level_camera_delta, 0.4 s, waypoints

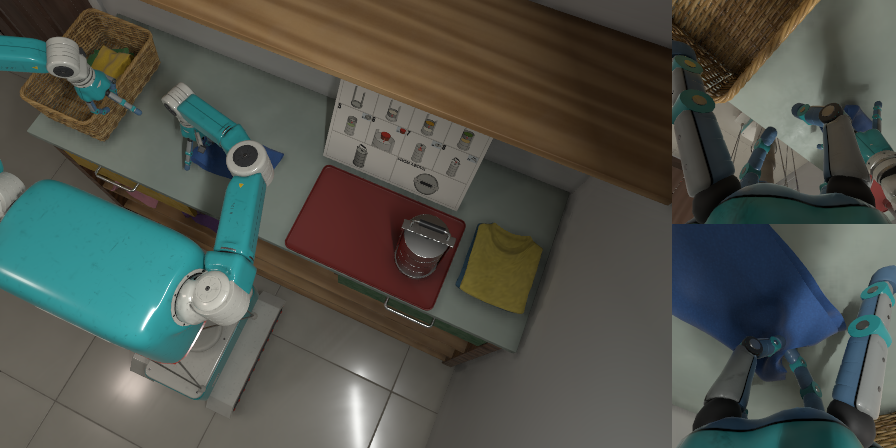R -391 1297 729, 4 100 0, -91 3 41, 1, tips 0 -7 123, 95 0 109, 0 7 122, -95 0 109. L -608 1143 765, 5 99 12, 40 -13 91, 28, tips 0 21 123, 96 0 109, 0 -21 123, -95 0 110. Base. Camera 1330, 0 94 34, 100 0 0

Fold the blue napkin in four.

R508484497502500506499t500504498i501500499m500494497r499500499 L500500500500500500499t500501500i500500500m500500499r498500498
